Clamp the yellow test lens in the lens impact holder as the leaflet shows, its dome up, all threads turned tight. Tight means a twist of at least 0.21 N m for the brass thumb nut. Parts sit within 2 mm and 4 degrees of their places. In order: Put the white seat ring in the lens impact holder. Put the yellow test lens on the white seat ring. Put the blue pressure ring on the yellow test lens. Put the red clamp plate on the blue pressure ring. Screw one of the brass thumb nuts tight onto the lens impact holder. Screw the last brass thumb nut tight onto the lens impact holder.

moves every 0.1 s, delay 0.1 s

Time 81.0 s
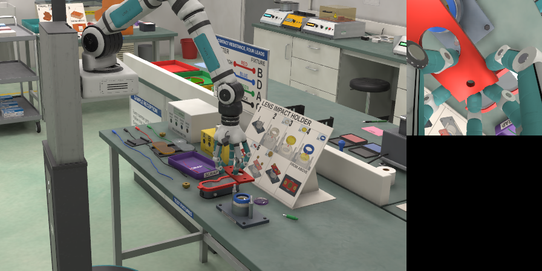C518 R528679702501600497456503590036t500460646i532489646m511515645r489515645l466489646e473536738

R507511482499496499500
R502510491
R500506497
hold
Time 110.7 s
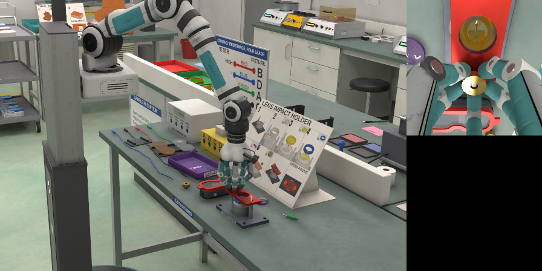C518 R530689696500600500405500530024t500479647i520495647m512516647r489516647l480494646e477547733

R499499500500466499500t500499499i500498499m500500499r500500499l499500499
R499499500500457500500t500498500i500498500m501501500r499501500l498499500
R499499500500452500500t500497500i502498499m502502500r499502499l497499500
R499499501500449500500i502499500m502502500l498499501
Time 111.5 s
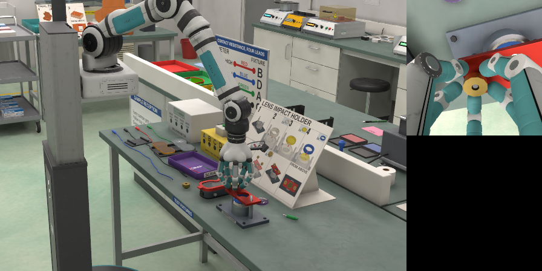C518 R530689696500600499444500417031t500476647i523492646m514519646r487519646l478493646e477547733

R498499500500448500500r499501501l499499501
R498499501500449500500
R499499501500449500500
R499499501500449500500
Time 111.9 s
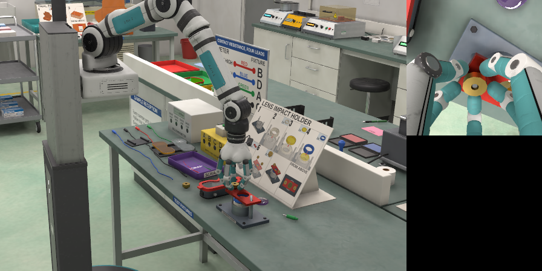C518 R530689696500600500527500404032t500476647i523492646m514519646r486520647l477492647e477547733

R499499500500449500500
R499499500500448500500
R499499501500448500500
R498499501500449500500
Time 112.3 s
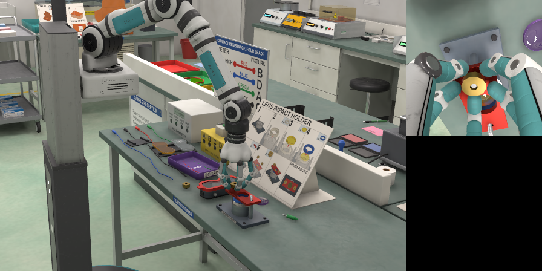C518 R530689696500600500587500450032t500476647i523492646m514519646r486520647l477492647e477547732

R498498501500449500500
R499498500499449500500
R499499500499448500500
R499499501500448500500
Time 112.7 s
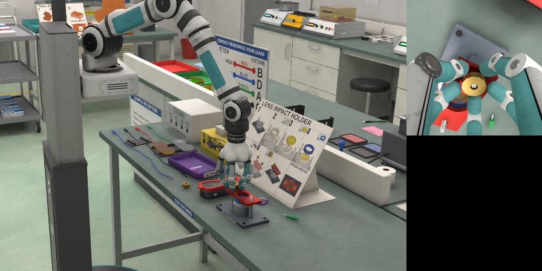C518 R530689696500600500597500525032t500476647i523492646m514519646r486520647l477492647e477547733

R499499501500449500500
R499499501500449500500
R498499501500449500500
R499498500500449500500
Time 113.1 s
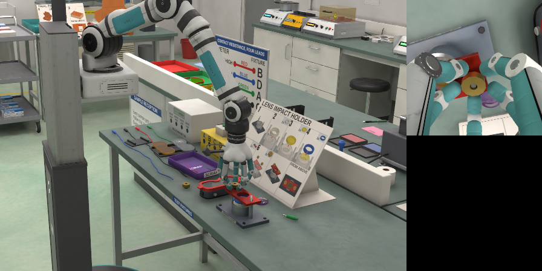C518 R530689696500600500552500585032t500476647i523492646m514519646r486520647l477492647e477547732

R499498500500448500500
R499499501500448500500
R498499501500449499500
R498499501500449499500
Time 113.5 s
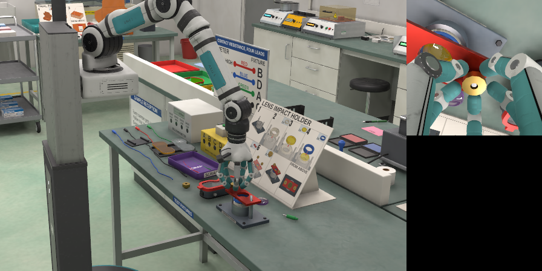C518 R530689696500600500478500597032t500476647i523492646m514519646r486520647l477492647e477547732

R499499500499452500500
R499499500499470500500
R499499501500489500500
hold
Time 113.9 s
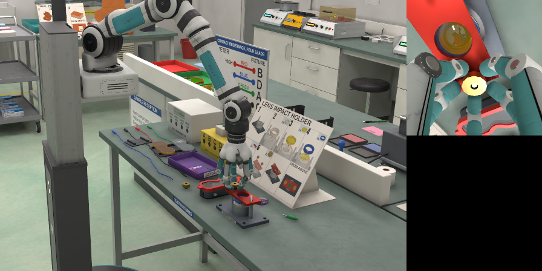C518 R530689696500600500436500577032t500476647i523492646m514519646r486520647l477492647e477547733

hold
Rt500502500m499499500r501498500l502501500
R499498500500502499500t500505500i496502501m497496500r503495500l505502500
R499498500500507499500t500505500l505502500
R499499500500513500500t500505500i496502500m497496500r504495500l505502500
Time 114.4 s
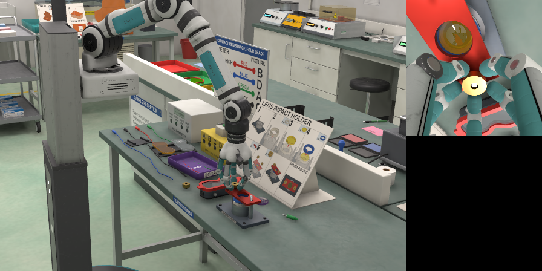C518 R530689696501600500438500579027t500479647i522493647m513517647r487517647l480493647e477547732

R499499501500523500500t500500499i494502500m497496500r504495500l505502500
R498499501500533500500t500502499i496501498m498498499r503496498l504501498
R498500501500543500500t500506497i491503495m495494496r505493495l508501495
R499500500500549500500t500510495i488506492m492491493r507490492l512503492
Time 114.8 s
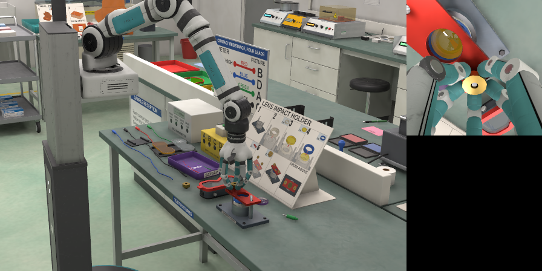C518 R530688696500600500474500596023t500480647i519493648m512515647r489515648l481495648e477547732

R499499501500551500500i488506493r508489493l513503493
R499499501500551500500
R499499501500551500500t500508496l513502494
R498499501500552500500r508490493l513501494
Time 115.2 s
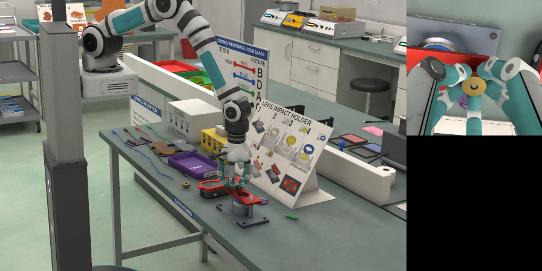C518 R530689696500600500547500588021t500481646i518493647m511515646r489515647l482495646e477547733

R498499501500552500500
R499499501501551500500
R499499501501551499500
R498499501500552499500
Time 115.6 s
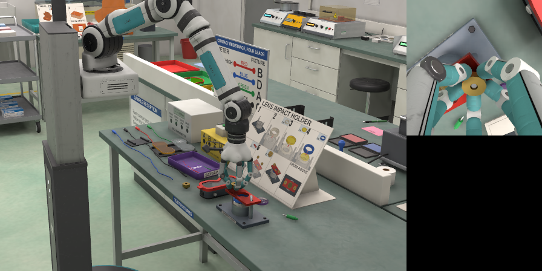C518 R530689696500600500595500530021t500481646i518493646m511515646r489515647l482495647e477547732

R498499501500552500500
R499499501500551500500
R499499501500551500500
R499499501501552500500
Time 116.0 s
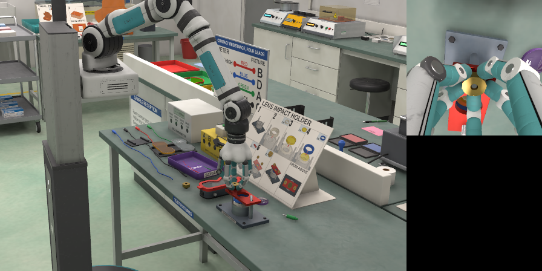C518 R530689696500600500589500455021t500481646i518494646m511515646r488515647l482495647e477547733

R499499501501552500500
R499499501500551500500
R499499501500551500500
R499499501500552499500t500507497i489506494m492491494l514501493
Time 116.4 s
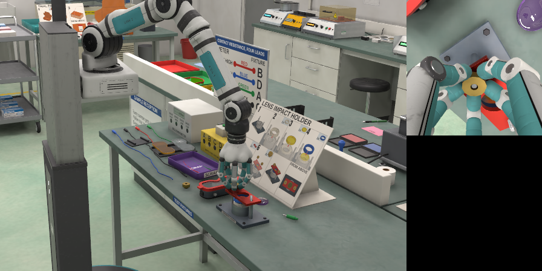C518 R530689696500600500532500405021t500481646i518494646m511515646r488515647l482495647e477547732

R499499501500552499500
R499499501500551500500
R499499501500551500500
R499499501500552500500
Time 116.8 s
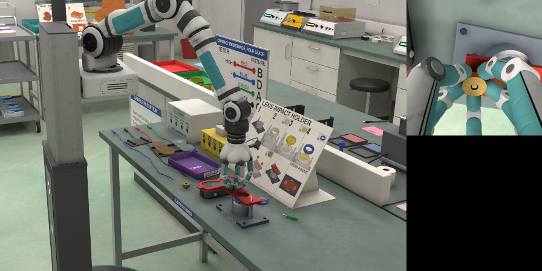C518 R530689696500600500457500410021t500481646i519494646m511515646r488515647l482495646e477547732

R499499501500552500500
R499498501500551500500
R499498501500551499500
R499499501500552499500
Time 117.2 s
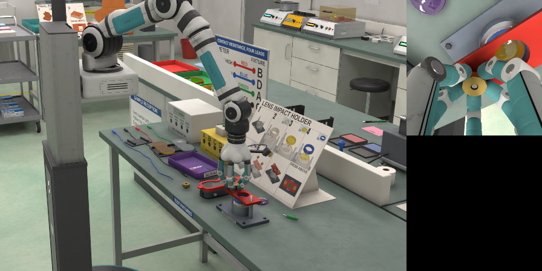C518 R530689696500600500406500465021t500481646i519494647m511515646r489515647l482495646e477547732

R499498500500552500500
R499498500500548500500
R499499501500530500500
R499498501500511500500
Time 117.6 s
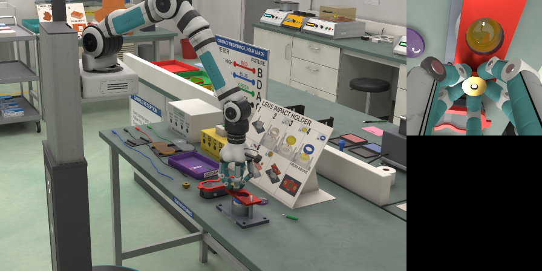C518 R530689696500600500406500535021t500481646i519494647m511515646r489515647l482494646e477547732

hold
hold
R499498500500499500500t500506497i491504495m494493495r506492495l510500495
R499498500500498500500t500502499i497501498m498498498r502497498l503500498
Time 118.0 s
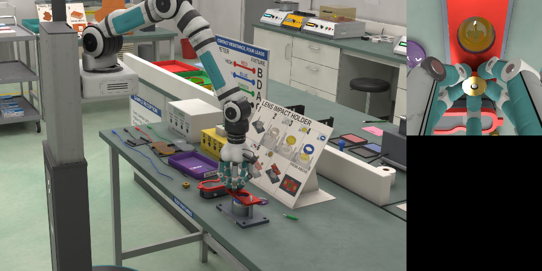C518 R530689696500600500408500539021t500481646i519494647m511515646r488515647l482494646e477547732

R499498501500493500500t500499500i501500500m501500500r500501500l499500500
R499499501500487500500
R499499501500477500500t500499500i501500500m501500500r500501500
R499499500500467500500t500499500m501501500l499500500
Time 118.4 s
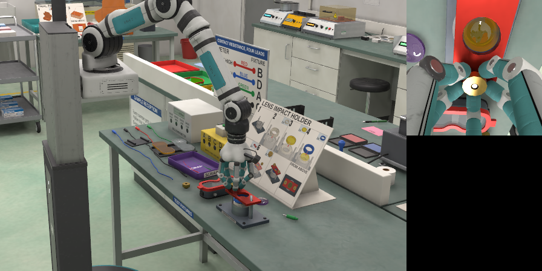C518 R530689696500600500402500519025t500479647i521494647m512517647r487516647l481494647e477547732

R499499500500458500500t500497500i502499500m502502500r499502500l497499500
R498499500500452499500t500497499i503499500m502502499r498503499
R498499501500449499500t500498500
R498498501499448500500i501499500m501501500l498499500
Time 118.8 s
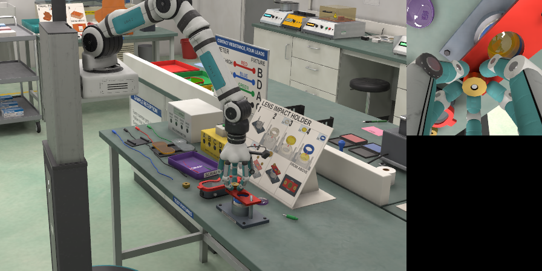C518 R530689696500600500412501453031t500476646i523493647m514519646r486519646l478493647e477547732

R499498501499448500500r500501500
R499499500500449500500
R499499500500449500500t500499500
R499499500500449500500
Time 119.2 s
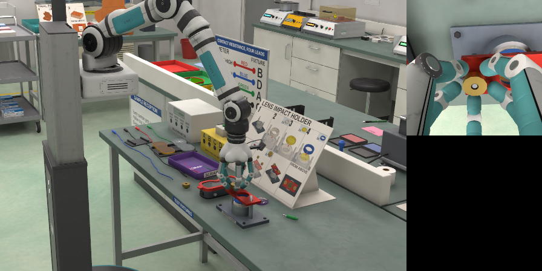C518 R530689696500600500470500405032t500476647i523492647m514519646r486520646l477492647e477547732

R499499501500449500500
R499499501500449500500
R499499501500449500500
R499499500500448500500
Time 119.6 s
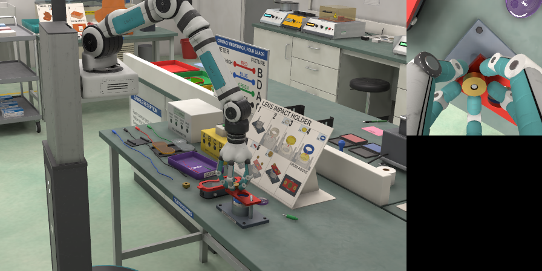C518 R530689696500600500545500411033t500475647i523492647m514519646r486520646l477492647e477547732

R499499500500448500500
R498498501500449500500
R498498501500449500500
R499499501499449500500
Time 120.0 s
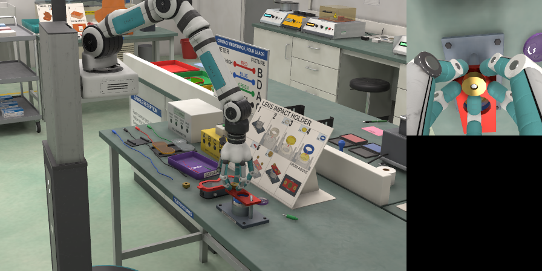C518 R530689696500600500595500468033t500475647i523492647m514519646r486520646l477492647e477547732

R499499500499449500500
R499499501500448500500
R499499500500448500500
R499499501500449500500
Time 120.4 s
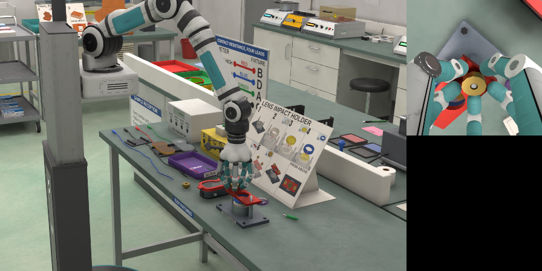C518 R530689696500600500590500543033t500475647i523492647m514519646r486520646l477492647e477547732

R498498501500449500500
R498498501500449500500
R499499500500449500500
R499499500500449500500
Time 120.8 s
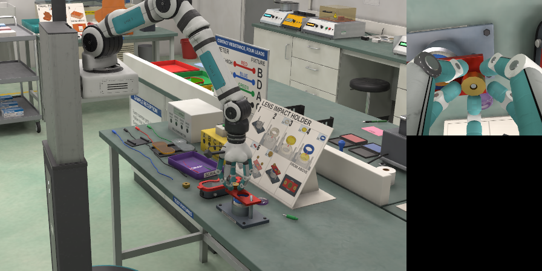C518 R530689696500600500535500594033t500475647i523492647m514519646r486520646l477492647e477547732

R499499501500449499500
R499499501500448499500
R498499501499448500500
R499499500499452500500
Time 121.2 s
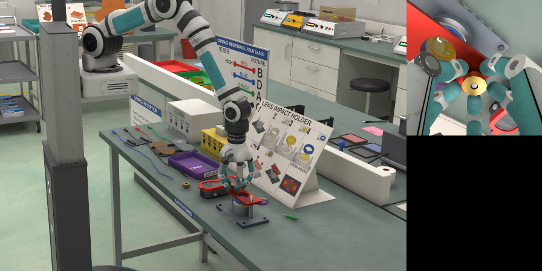C518 R530689696500600500459500591033t500475647i523492647m514519646r486520646l477492647e477547732

R499498500500470500500
hold
hold
R499499501
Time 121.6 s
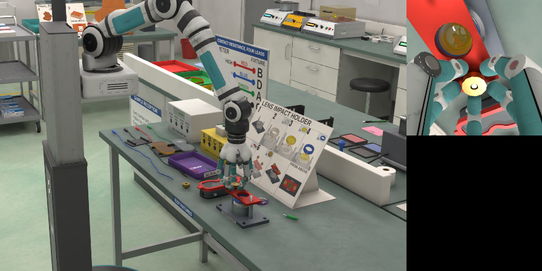C518 R530689696500600500437500578033t500475647i523492647m514519646r486520646l477492647e477547732

Rt500502500i498501500m499499500r501499500l502501500
Rt500505500i495502500m497497500r503497500l505502500
R499499501500502500500t500505500i495502500m497497500r503496500
R498499501500507500500t500505500i494502500m497496500l505502500
R498499501500513499500t500501500i499500500m497496500r503496500l505502500
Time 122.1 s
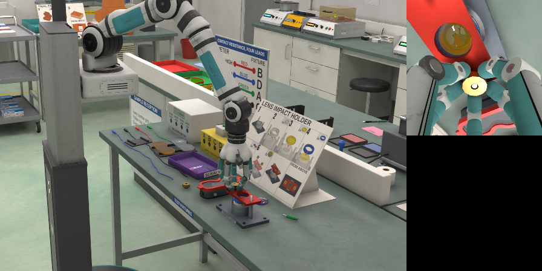C518 R530689696500600500439500579026t500479647i520494647m512517647r488517647l481494647e477547732

R498499501500523499500t500502499i497501498m499499499r501499499l502500499
R499499501500533500500t500505497i493503496m497496497r503495497l506501496
R499500500500542500500t500509496i489506494m494493495r505492495l511503494
R499499500500548500500t500509495i487506493m493491494r506490494l513503493
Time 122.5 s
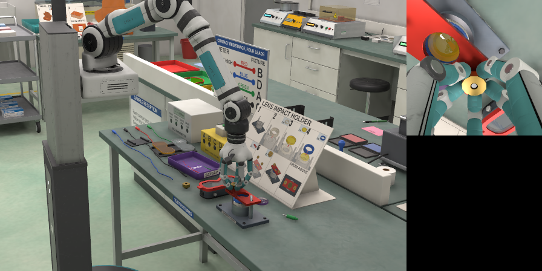C518 R530689696500600500483500599023t500481647i518493647m511515646r489516646l482495647e477547732

R499498501500551500500t500509496i487506493r506489494
R499499501500551500500
R499498501500551500500
R499498501500552500500i488506494
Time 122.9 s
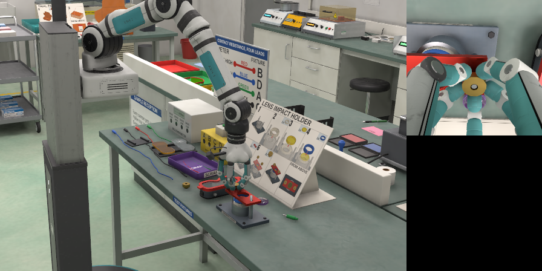C518 R530689696500600500556500583022t500481647i517493647m511515646r489516646l482495646e477547732

R499499501500552500500
R499499501500551499500
R499499501500551499500
R499499500501552500500
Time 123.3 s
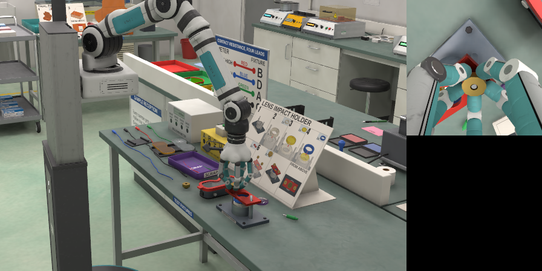C518 R530689696500600499598500520022t500481646i517493647m511515646r489516646l482495646e477547733

R499499500501552500500
R499499501500551500500i489507493l513502493
R499499501500551499500
R499499501500552499500
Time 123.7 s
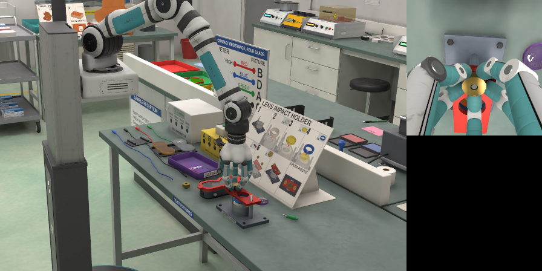C518 R530689696500600500584500446022t500481646i517494647m510515646r488516646l482495646e477547732

R499498500500552500500
R499499500500551500500
R499499501500551499500
R499498501500551499500
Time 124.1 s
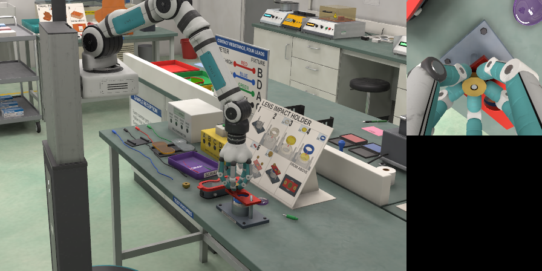C518 R530689696500600500523500403022t500481646i518494647m510516646r488516646l482495646e477547732

R499499500500552500500
R499499500500552500500
R499498501500551499500
R499498501500551499500
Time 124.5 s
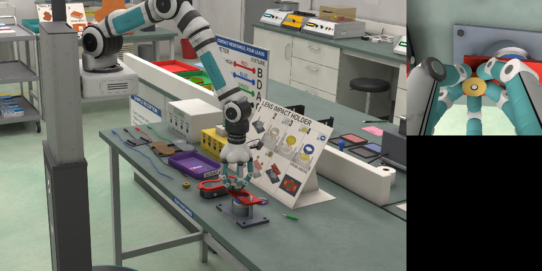C518 R530689696500600500448500414022t500481646i518494647m511516646r488516646l482495646e477547732

R499498500500551500500
R499498501500551500500
R498498501500552499500
R498498501500552499500
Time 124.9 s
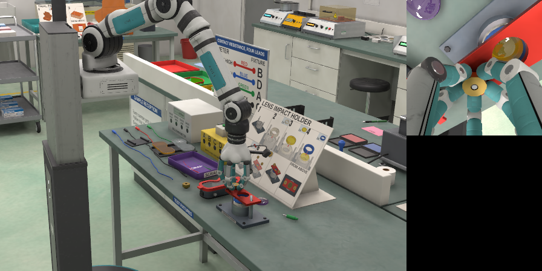C518 R530689696500600500403500475022t500481646i518494647m511516646r489516646l482495646e477547732

R499498501500551500500
R499498501500548500500
R499498501500530500500
R498498501500511500500
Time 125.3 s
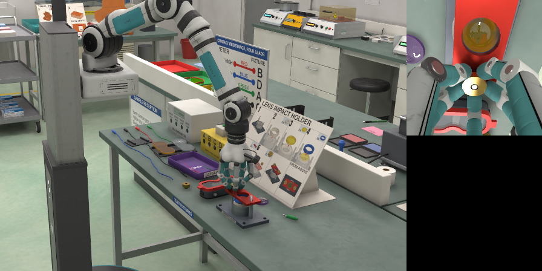C518 R530689696500600500407500538022t500481647i518494647m511516646r489516646l482495646e477547732

hold
hold
R499498501500499500500t500506496i491505495m496493496r505491495l510501495
R499498501500498500500t500502499i497502499m499498499r502497499l503500499
R499498501500493500500t500499500i501500500m500501500r500501500l499500500
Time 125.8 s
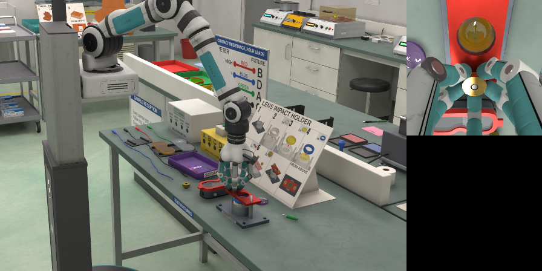C518 R530689696500600500408500539023t500481646i518494647m511516646r489516646l482494646e477547732

R499498500500487500500
R499499500500477500500m501500500r499501500l499500500
R498499501500467500500t500499500i500499500m501500500
R498499501500457500500t500497500i503499500m502502500r498502500l497499500
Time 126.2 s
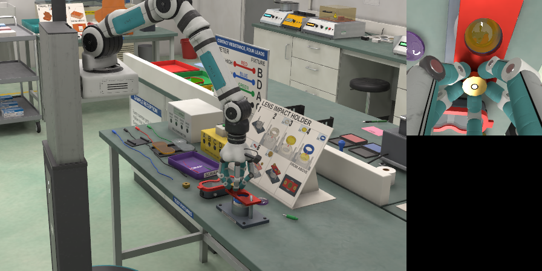C518 R530689696500600500401500513026t500479647i520494647m511518647r488517647l481494647e477547732

R499499500500451500500t500496499i504498499m503502499l496499499
R499499500500449500500t500498500m502502499
R499499501500449500500t500499500i502499500m501500500
R499499501500449500500m500500501
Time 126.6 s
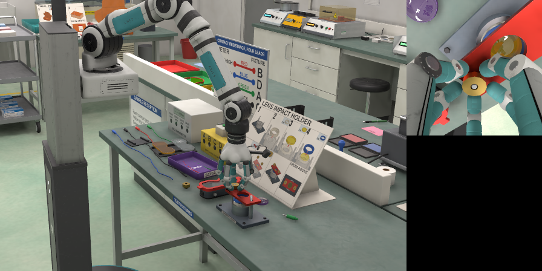C518 R530689696500600500417500444032t500476646i523492646m514520646r486519647l477493646e477547732

R499499500500449500500l500500501
R498499500500448500500
R498499500500448500500
R499498501500449500500
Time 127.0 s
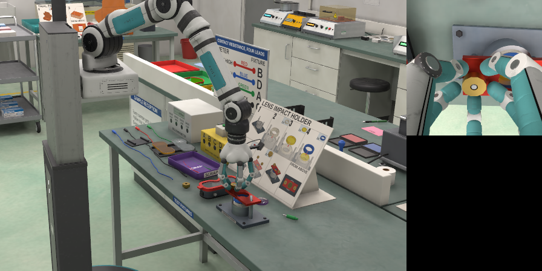C518 R530689696500600500480500402032t500476647i524492647m514519647r486519647l477493647e477547732

R499498501500449500500
R499499501500449500500
R499499500500449500500
R499499500500448500500
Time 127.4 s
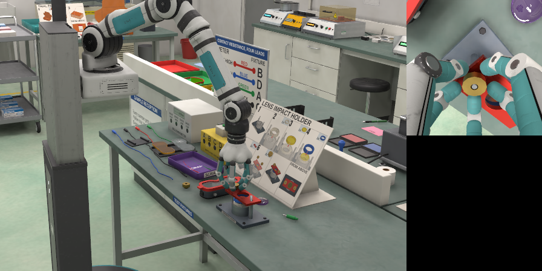C518 R530689696500600500554500416032t500476647i524492647m514519647r486519647l477493647e477547732

R498499501500448500500
R498499501500449500500
R499498501500449500500
R499498500500449500500
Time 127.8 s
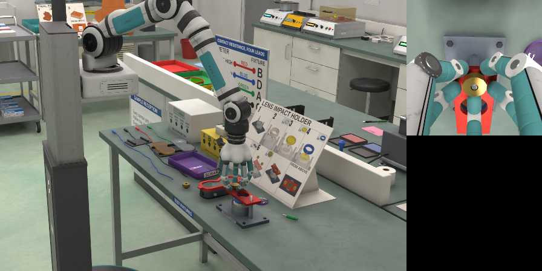C518 R530689696500600500597500477032t500476647i524492647m514519647r486519647l477493647e477547732

R499499500499448500500
R499499501499448500500
R499499501500449500500
R499498500500449500500
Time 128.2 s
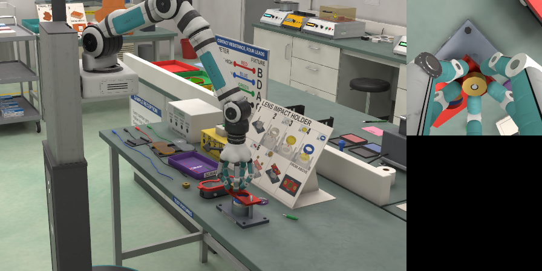C518 R530689696500600500585500552032t500476647i524492647m514519647r486519647l477493647e477547732

R499499500500449500500
R499499501500449500500
R498499501500448500500
R498499501500448500500
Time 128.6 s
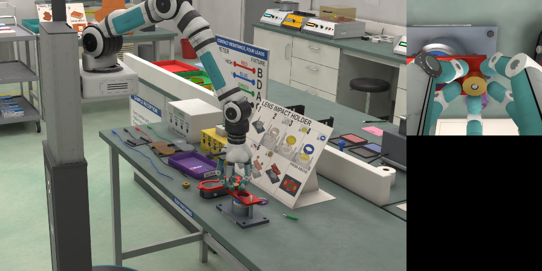C518 R530689696500600500525500597032t500476647i524492647m514519647r486519647l477493647e477547732

R499499501500449500500
R499499501500449499500
R499498500500452499500
R499498500499470500500
